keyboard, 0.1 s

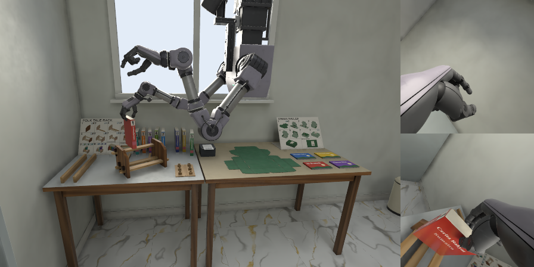R -440 291 1305, -19 96 20, -78 -2 -62, 21, tips 15 29 124, 22 65 125, 5 65 125, -12 42 56, -28 39 51. L -285 -4 863, -76 62 -19, 63 77 -5, 12, tips 15 -27 124, 22 -65 126, 5 -43 74, -11 -40 66, -27 -38 59. Base. Camera 1438, 1 28 96, 100 -2 0

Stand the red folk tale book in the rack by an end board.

R> a1 s1 x15
